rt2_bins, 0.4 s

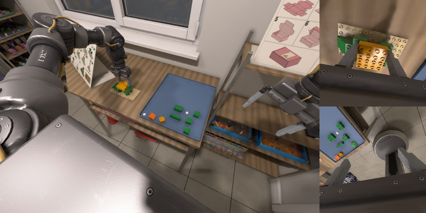R 468 -131 287, -5 21 -98, -32 -93 -19, 110. L 539 552 67, 0 0 -100, 8 -100 0, 62. Camera 114 38 626, 53 31 -79, 51 -86 0

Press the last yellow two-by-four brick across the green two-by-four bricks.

0 128 128 128 128 128 128 0 128 128 122 128 128 128 133
